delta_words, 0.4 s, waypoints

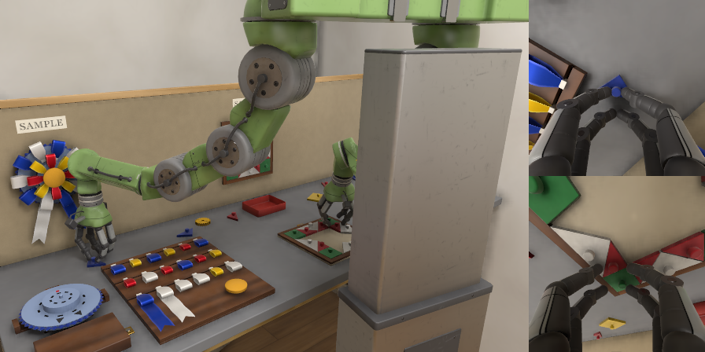R 227 558 1267, -4 95 30, -99 0 -15, 32, tips 18 -27 146, 18 22 146, -18 21 146, -18 -22 146. L -456 569 1048, 0 100 0, -93 0 36, 12, tips 18 13 146, 18 -15 147, -18 -7 147, -18 7 147. Base. Camera 1452, 0 31 95, 100 0 0

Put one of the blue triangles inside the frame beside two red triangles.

R up 3 close 1t500503500i500502500m500504500r500498500 L up 3 close 12t500488495i500516494m500516491r500486492 B500500500
